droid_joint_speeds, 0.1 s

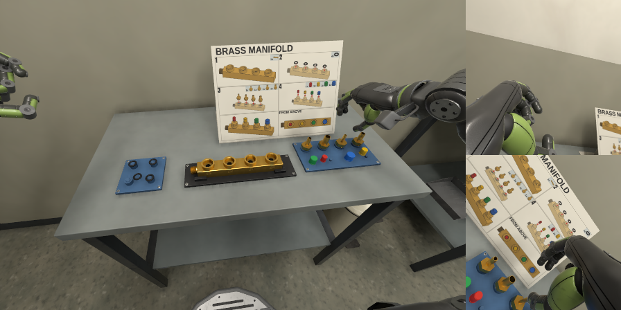R joints 23 75 -2 121 63 -66 14, 478 -373 1034, 32 -12 -94, 92 28 28, 43, tips 15 18 124, 24 75 125, 6 76 125, -10 40 66, -21 39 59. L joints 16 55 28 135 70 -59 62, 428 269 1196, 55 -72 -43, -80 -32 -50, 21, tips 16 -20 109, 17 -67 106, 6 -43 73, -10 -40 65, -22 -39 59. Torso joints 379. Base. Head -7 47. Camera 99 -10 1347, 67 -8 -74, -12 -99 0

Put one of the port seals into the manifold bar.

[-0.09, 0.02, 0.05, 0.01, -0.01, 0.04, 0.00, 0.53, 0.000, 0.000, 0.000, 0.000, 0.000, 0.000, 0.005, 0.012, 0.001, 0.000, 0.000, 0.000, 0.000, 0.000, 0.000, -0.03, 0.16, -0.21, -0.18, 0.42, 0.11, -0.91, 0.85, 0.000, 0.000, 0.000, -0.001, -0.011, 0.005, 0.000, 0.000, 0.000, 0.000, 0.000, 0.000, 0.000, 0.000, 0.000, 0.000, 0.000, 0.000, 0.00, 0.00, 0.00]
